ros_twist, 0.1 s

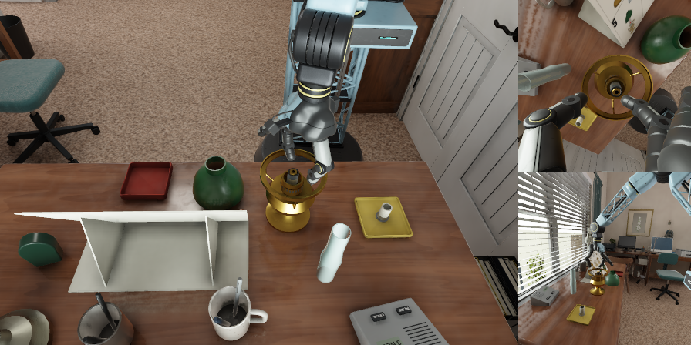R 746 -164 234, 5 -1 -100, -85 -53 -3, 58, tips 0 -42 176, 30 124 157, 0 40 178, -30 125 157. Camera 1240 -246 754, -66 -2 -75, -4 100 1

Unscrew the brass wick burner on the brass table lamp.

twist: {linear: {x: -0.058, y: -0.028, z: -0.020}, angular: {x: 0.02, y: 0.07, z: -0.23}}
gripper: {position: 0.059}
thumb: {thumb_x: 0.000, thumb_y: 0.000, thumb_z: 0.000}
index: {index_x: 0.000, index_y: 0.000, index_z: 0.000}
middle: {middle_x: 0.000, middle_y: 0.000, middle_z: 0.000}
ring: {ring_x: 0.000, ring_y: 0.000, ring_z: 0.000}
